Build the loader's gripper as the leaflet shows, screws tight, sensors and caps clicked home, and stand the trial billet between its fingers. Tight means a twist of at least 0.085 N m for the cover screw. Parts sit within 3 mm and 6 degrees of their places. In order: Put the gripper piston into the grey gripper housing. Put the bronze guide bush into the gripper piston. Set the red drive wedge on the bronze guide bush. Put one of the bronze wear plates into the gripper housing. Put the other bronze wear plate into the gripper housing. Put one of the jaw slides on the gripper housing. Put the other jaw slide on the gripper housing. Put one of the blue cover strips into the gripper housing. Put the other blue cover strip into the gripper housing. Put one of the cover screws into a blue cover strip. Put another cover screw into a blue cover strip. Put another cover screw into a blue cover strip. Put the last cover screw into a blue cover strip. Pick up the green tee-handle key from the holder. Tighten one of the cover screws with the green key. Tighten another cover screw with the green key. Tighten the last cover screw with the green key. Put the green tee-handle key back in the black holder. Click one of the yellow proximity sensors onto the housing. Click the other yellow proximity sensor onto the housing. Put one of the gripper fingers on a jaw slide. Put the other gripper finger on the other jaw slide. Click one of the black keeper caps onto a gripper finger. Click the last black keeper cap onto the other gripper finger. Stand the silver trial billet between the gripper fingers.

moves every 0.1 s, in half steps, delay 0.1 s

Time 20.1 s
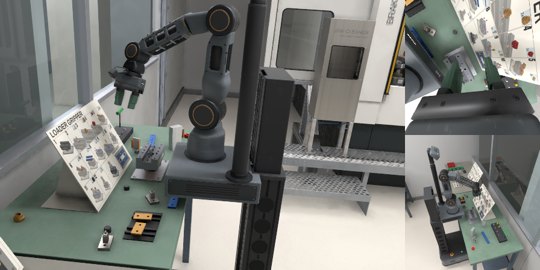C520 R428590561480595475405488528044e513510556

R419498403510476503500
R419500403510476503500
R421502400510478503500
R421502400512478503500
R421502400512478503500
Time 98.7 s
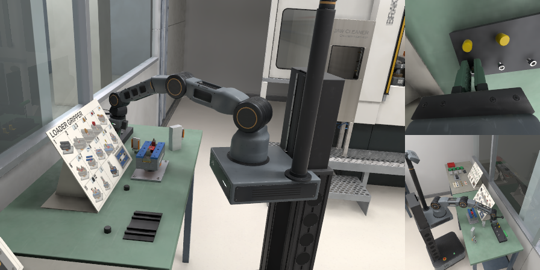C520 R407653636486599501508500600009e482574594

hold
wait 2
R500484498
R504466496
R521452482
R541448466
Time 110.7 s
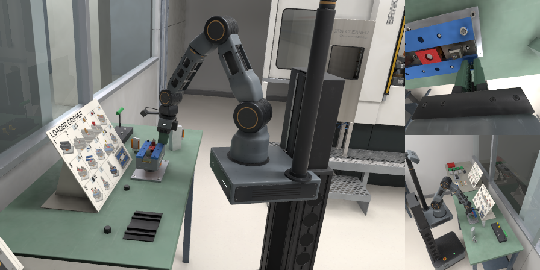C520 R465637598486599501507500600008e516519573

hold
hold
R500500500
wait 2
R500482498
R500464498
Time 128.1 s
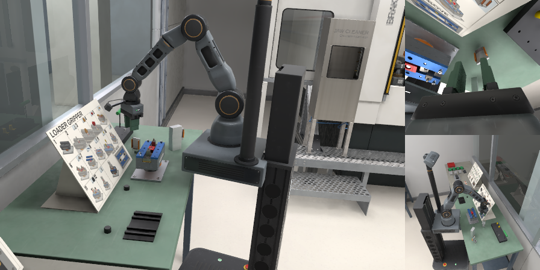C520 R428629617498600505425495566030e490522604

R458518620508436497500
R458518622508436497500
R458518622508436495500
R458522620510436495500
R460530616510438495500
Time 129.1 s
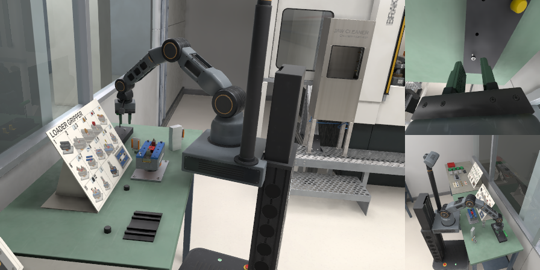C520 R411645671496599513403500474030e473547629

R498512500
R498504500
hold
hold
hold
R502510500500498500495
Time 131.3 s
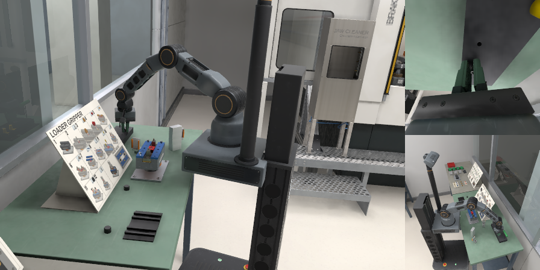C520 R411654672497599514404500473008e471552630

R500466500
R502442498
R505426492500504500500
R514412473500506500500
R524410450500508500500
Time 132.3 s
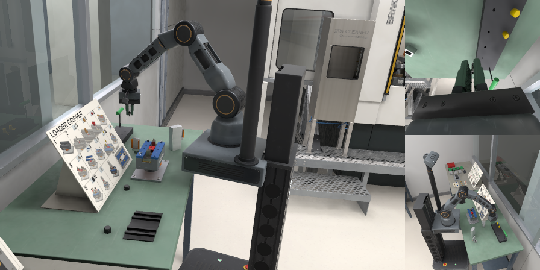C520 R424624644497599514401500484008e489524612

R553498391500510500500
R553502391498510498500
R551502391498510498500
R553502391498508498500
R553502391498508500500
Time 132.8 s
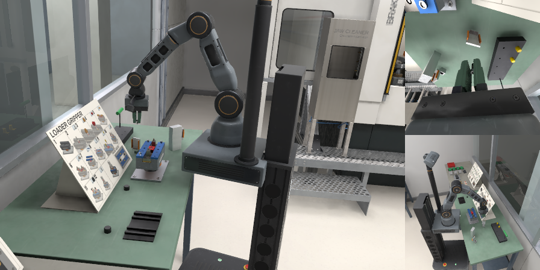C520 R437623615499599514400500492008e500516599

R553502391500510500500
R551502391500510498500
R553502391498510498500
R553502391498510500500
R553506391498510500500
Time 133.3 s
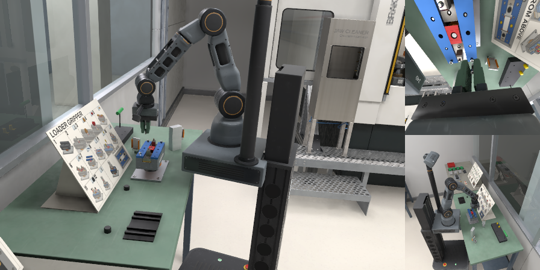C520 R451623585500599515400499501008e509513591

R549512393498510498500
R542526408498508498500
R536538427498506498500
R520540454
R508532481
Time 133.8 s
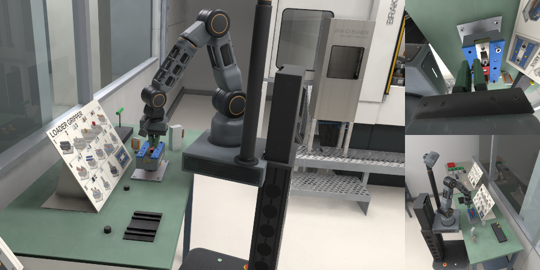C520 R461630563501599514400500508008e507515582

R501520494
R502510498
hold
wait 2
R500502500
R498504500500500498500
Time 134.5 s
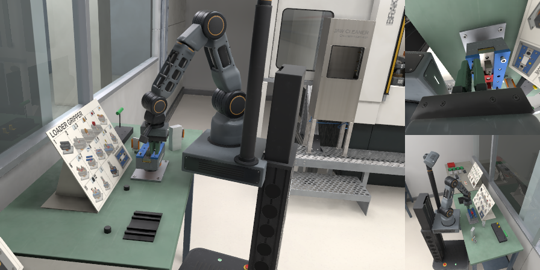C520 R461633563501599514400500508008e505516581

R496506500500500496500
hold
R500504500
R500504498
R500506498
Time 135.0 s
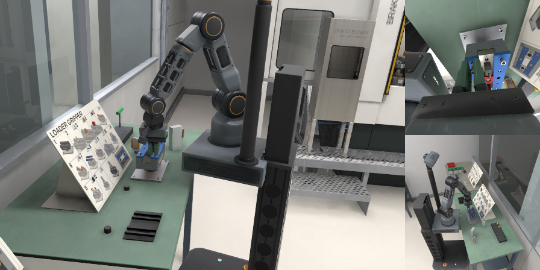C520 R461635563503599514400502508008e503517580

R500508500
R500508500
R500508500
R498508500
R500508500
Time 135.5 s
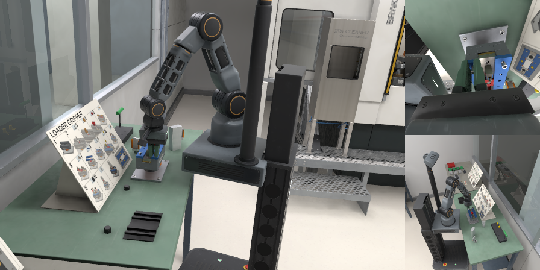C520 R461637562503599514400502508008e502517579

R500506500500500500510
R500504500500500500508
hold
hold
hold
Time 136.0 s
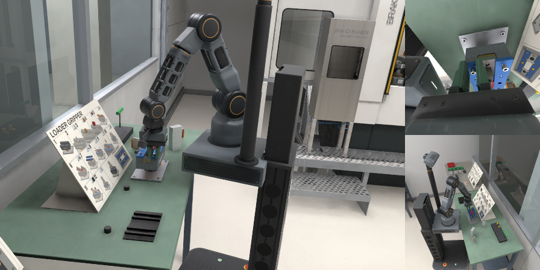C520 R461638562503599514400502508016e501518579

hold
hold
hold
R500480500
R498460504
R492446519
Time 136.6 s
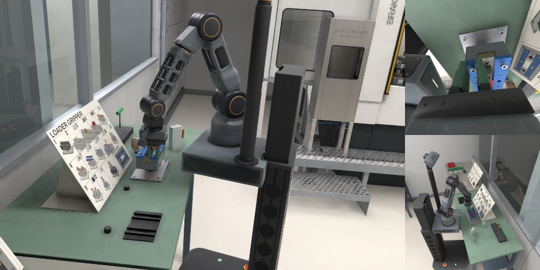C520 R461634563503599513400502508016e504516581

R481442540498500500529
R466450569
R452464597498500500500
R445478609498500500500
R446486613498500502500
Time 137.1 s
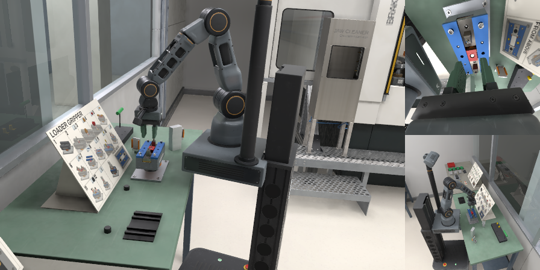C520 R451622583503599511400502508039e509513591

R446492613
R443494611498500502500
R444496613
R444496613
R444496613498500502500
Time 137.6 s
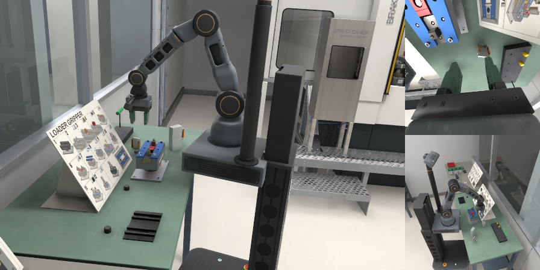C520 R436620614502600509400501508045e501516600

R444496613
R444496613
R444496613498500500500
R442496614
R442496614498500502500
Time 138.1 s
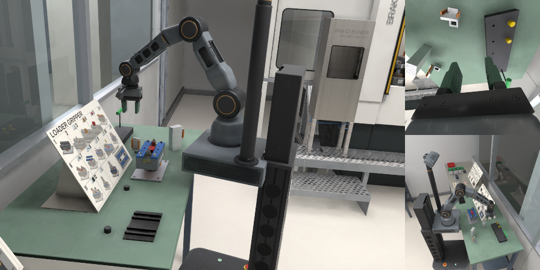C520 R422618645501600506400501508045e488525613

R443496611498500502500
R443496611498500502500
R442500614498500502500
R443508611
R450524597498500502500
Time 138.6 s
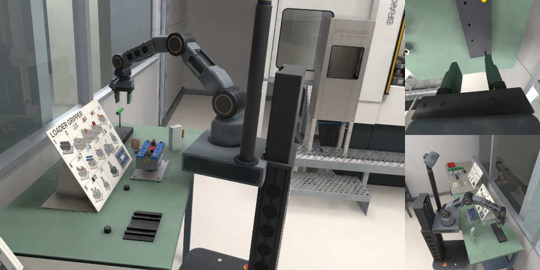C520 R407617675500600503400500508045e476544630

R459538580
R474540548
R488536519
R496522504
R498512502
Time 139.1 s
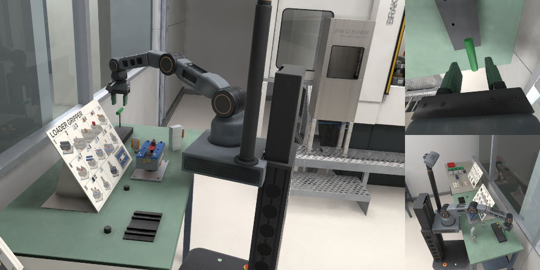C520 R401626687499600502400499508045e470561637

hold
hold
hold
R500512500500500500487
R500526500
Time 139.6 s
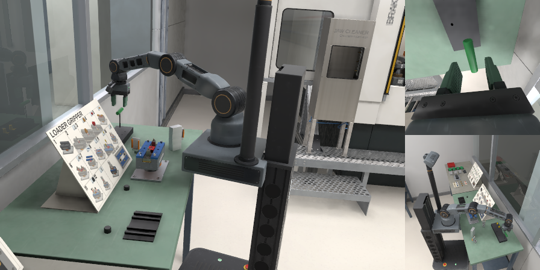C520 R401627687499600503400499508045e470562637

R502540498
R502548498502500502500
R500544500
R500536500
R500526500
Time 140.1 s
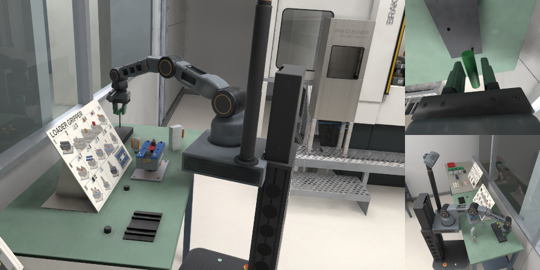C520 R401638687498600504400498508032e469565638

R500520500
hold
hold
R500500500500500500467
hold
hold
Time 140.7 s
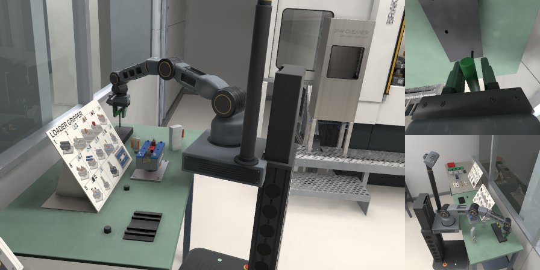C520 R401641687498600503400498508032e469566638

hold
hold
hold
hold
hold
R502486500
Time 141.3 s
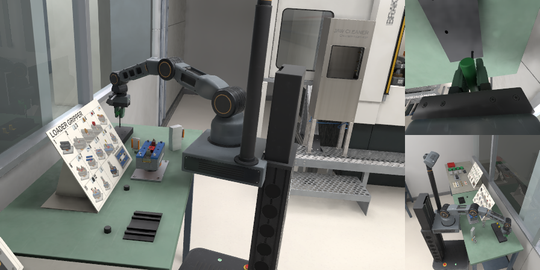C520 R401641687498600503400498508016e469566638

R500470500
R500458500
R502456498
R509454485500496498500
R517448468500490498500
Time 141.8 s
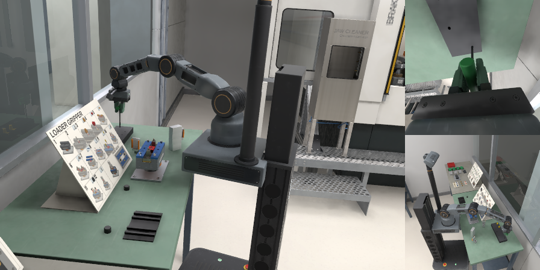C520 R402631686499600503400498507016e470560637

R533446443500480500500
R545450422500470500500
R554456407500466498500
R556462403498464496500
R558466401498464496500
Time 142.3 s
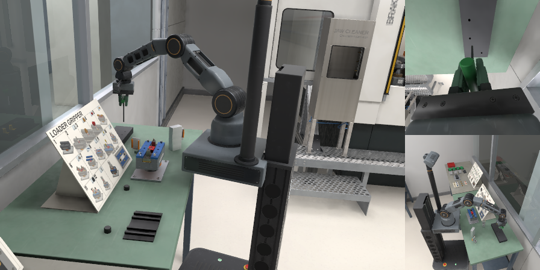C520 R412619667498600504401499484016e482534624

R557470399498464498500
R557472399498464498500
R558474401498464496500
R558474401498464496500
R557472399498464498500
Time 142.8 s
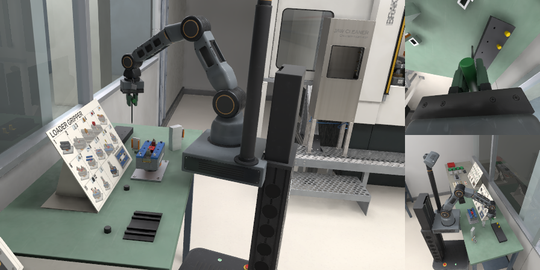C520 R428611640499600502412500452016e498518609

R557472399498464498500
R557472399498464498500
R557476399498466498500
R556484401498466498500
R549502413498470498500
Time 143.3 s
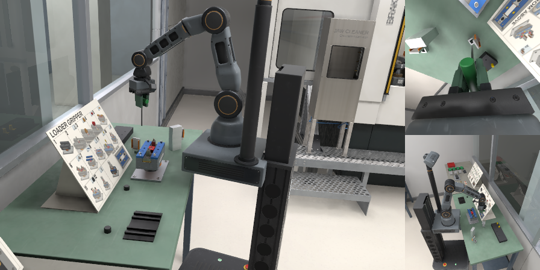C520 R443604612499600501433500426016e518511598

R540520430498476498500
R524528456498486498500
R508526481
R499518494
R500508498
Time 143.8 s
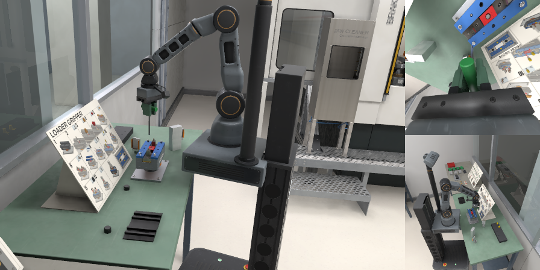C520 R450609599500600500445500417016e520511596

hold
R500500500
hold
hold
R496510500
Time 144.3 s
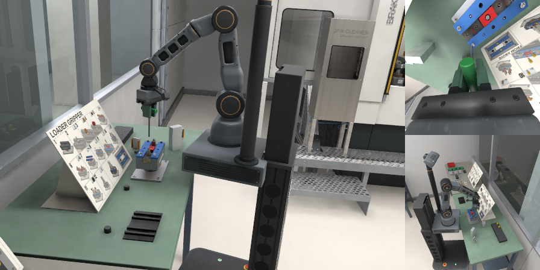C520 R450610599500600500444500417016e520511596

R494520499
R496522498
R498516500500506500500
R500508502500546500500
R500502500500590500500
